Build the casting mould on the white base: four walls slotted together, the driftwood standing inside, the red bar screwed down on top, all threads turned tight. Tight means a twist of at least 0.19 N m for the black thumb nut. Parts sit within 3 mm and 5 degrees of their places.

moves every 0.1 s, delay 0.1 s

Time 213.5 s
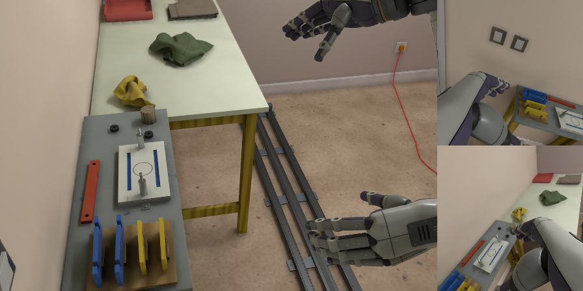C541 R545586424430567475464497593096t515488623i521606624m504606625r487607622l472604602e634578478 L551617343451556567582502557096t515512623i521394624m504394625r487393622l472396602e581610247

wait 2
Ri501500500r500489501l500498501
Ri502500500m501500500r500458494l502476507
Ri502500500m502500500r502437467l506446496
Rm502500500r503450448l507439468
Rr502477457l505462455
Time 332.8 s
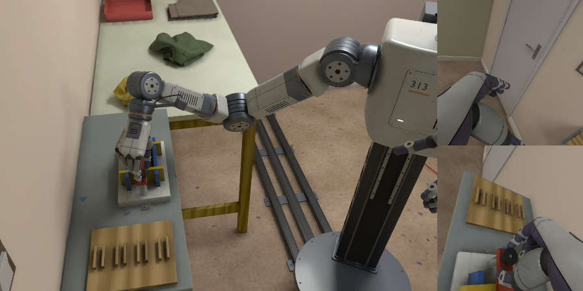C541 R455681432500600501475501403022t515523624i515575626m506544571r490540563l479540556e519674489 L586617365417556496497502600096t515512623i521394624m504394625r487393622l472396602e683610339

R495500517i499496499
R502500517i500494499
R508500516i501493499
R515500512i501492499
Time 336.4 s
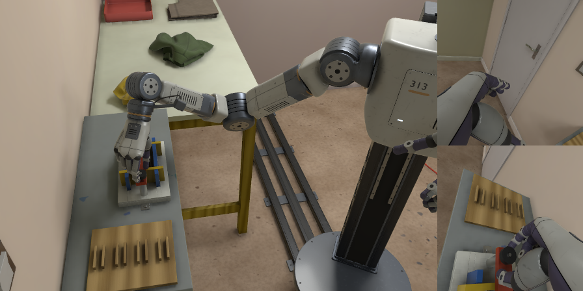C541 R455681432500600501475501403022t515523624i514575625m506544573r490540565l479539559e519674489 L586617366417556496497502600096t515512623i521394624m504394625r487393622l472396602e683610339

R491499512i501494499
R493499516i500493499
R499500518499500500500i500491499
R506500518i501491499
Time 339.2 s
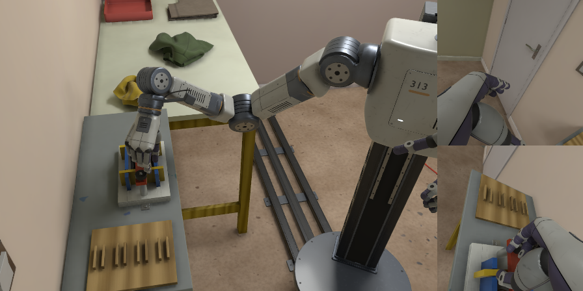C541 R460681438500600500475500403018t515522624i516567625m507544574r490540566l479539559e524677492 L586617366417556496497502600096t515512623i521394624m504394625r487393622l472396602e683610339

R488500487i499505501
R484500492i499506501
R484500497500500501500i498505501
hold
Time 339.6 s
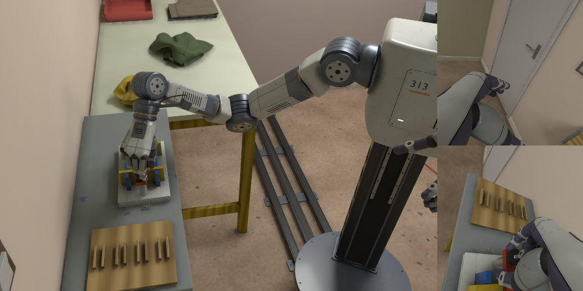C541 R457681432500600500475500403021t515522624i516573626m506544574r490540566l479539559e521675490 L587617366417556496497502600096t515512623i521394624m504394625r487393622l472396602e683610339

R496500501
Ri499498499
Ri500497499
Rt500505500
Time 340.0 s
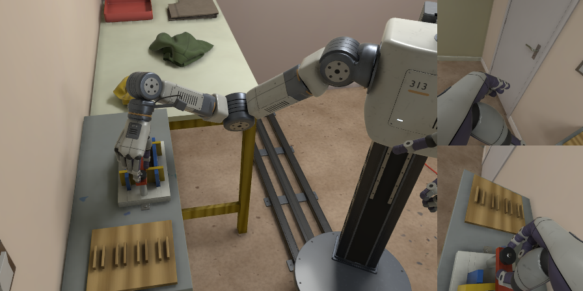C541 R455681432500600500475500403023t515522624i514575626m507544574r490540566l479539559e519674489 L586617366417556496497503600096t515512623i521394624m504394625r487393622l472396602e683610339

R498500497i501498500
R497499494t500505500i500499500
R498499494t500504500
Rt500504500
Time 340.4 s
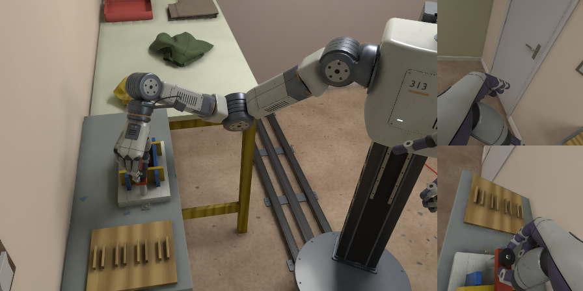C541 R454681431499600500475500403017t515527624i515573626m506544574r490540566l479539559e519674489 L586617366417556496497503600096t515512623i521394624m504394625r487393622l472396602e683610339

Rt500502499i500497499
Rt501509497i501490498m500500499r500500499l500500499
Rt501516495i502484496m500500497r500500497l500500497
R500500499500504500500t502521493i503481495m500500497e502504496
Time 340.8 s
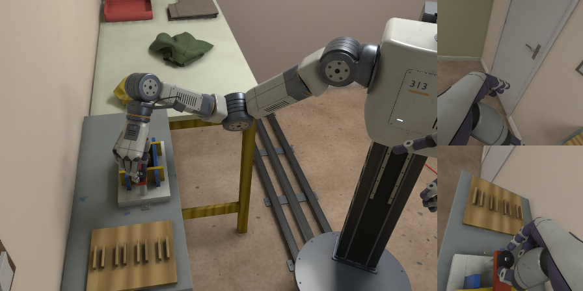C541 R454681431499600500475500403015t515527624i515570625m507544574r490540566l479539559e518674488 L586617366417556496497503600096t515512623i521394624m504394625r487393622l472396602e683610339

R500500499500523500500i502484496m500500497r500500497e510513495
R500500499500545500500t502521494m500500497r500500497l501501498
R500500499500559500500m500500497l501501498
R499500499500563500500m500500497r500500497l501501498
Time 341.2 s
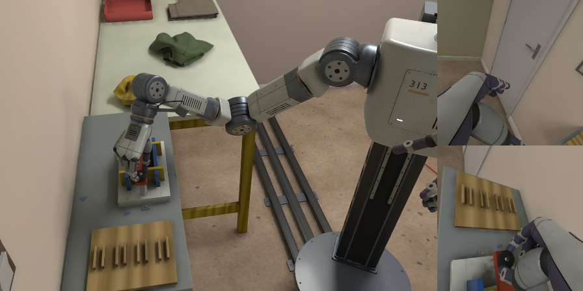C541 R454681431500600501450500413012t515529624i516567624m507544569r490540562l479540556e522678487 L586617366417556496497503600096t515512623i521394624m504394625r487393622l472396602e683610339

R499500499500564500500t503520493m500500497l500500498e508514477
R499500499500564501500m500500497r500501497l500500498
R499500499501563501500
R499500500501562501500i502484495m500501497r500501498l500501498
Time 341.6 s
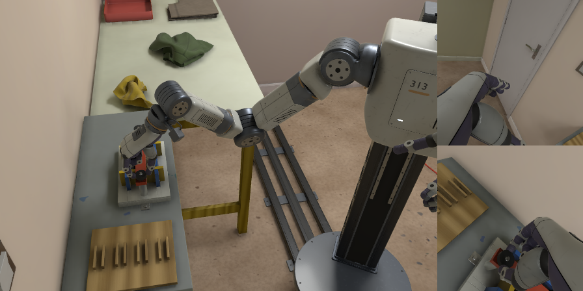C541 R454681431501600500403501477011t515529624i515567624m507544566r490541559l479540553e526683480 L586617366417556496497503600096t515512623i521394624m504394625r487393622l472396602e683610339

R498500500500554500500
R498499501500545501500r499501499e504502439
R498499501500539500500e515504422
R499500500500542500500e519497409
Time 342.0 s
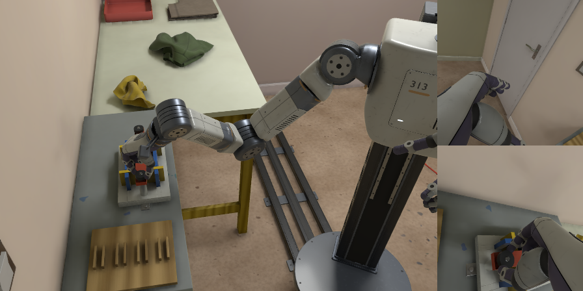C541 R454681431500600500411500546013t515528624i515566624m507545563r490542557l478541551e525684464 L586617366417556496497503600096t515512623i521394624m504394625r487393622l472396602e683610339

R499500501501551499500e514480410
R500500500500490500500e496502520
hold
hold
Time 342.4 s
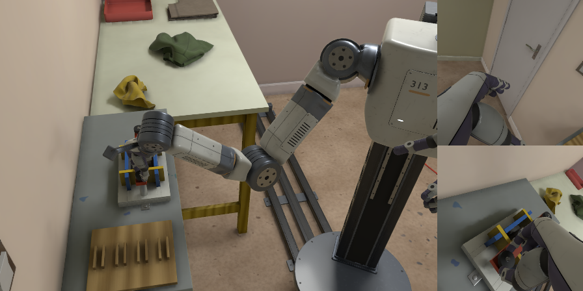C541 R454681430501600498441502581012t513528624i515566624m507545563r490542557l478541551e530681437 L586617365417556496497502600096t515512623i521394624m504394625r487393622l472396602e683610339

hold
Rt498521493r500501499
R500500498
hold
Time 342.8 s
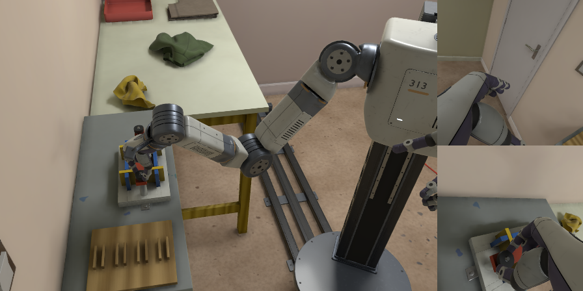C541 R454681431501600499420501561012t518529624i515566624m507545563r490542556l478541551e528685452 L586617366417556496497503600096t515512623i521394624m504394625r487393622l472396602e683610339

hold
hold
hold
Rt498519494i503484495
